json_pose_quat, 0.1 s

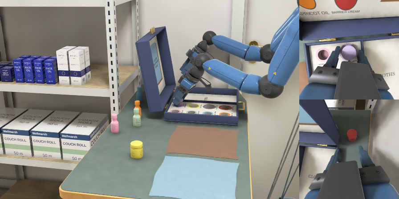R 715 -188 115, 55 29 -79, 47 -89 0, 58. L 622 115 62, 50 -2 -86, -4 -100 0, 57. Base. Camera 1 1694 661, 42 -85 -33, -90 -43 -2
{"right": {"position": [0.715, -0.188, 0.115], "rotation": [0.077, -0.918, -0.227, -0.317], "gripper": 0.058}, "left": {"position": [0.622, 0.115, 0.062], "rotation": [0.006, 0.965, -0.018, 0.260], "gripper": 0.057}, "base": [0.000, 0.000, 0.000]}

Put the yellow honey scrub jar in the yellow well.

{"left": {"position": [0.621, 0.116, 0.064]}}
